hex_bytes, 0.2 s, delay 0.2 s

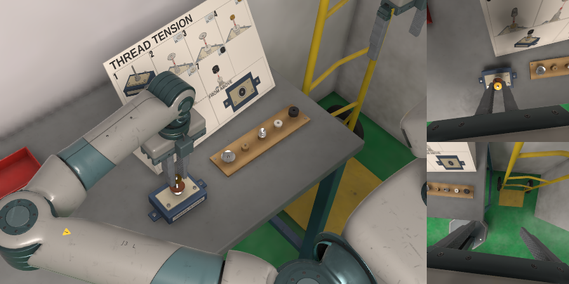R 421 857 963, 0 100 0, 81 0 59, 128. L -72 999 685, -1 100 1, 77 0 64, 21. Base. Camera 1097, 1 79 62, 100 -1 0

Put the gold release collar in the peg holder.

7FE7FC7FD80080080000080F9657EA800800800FF4800800800
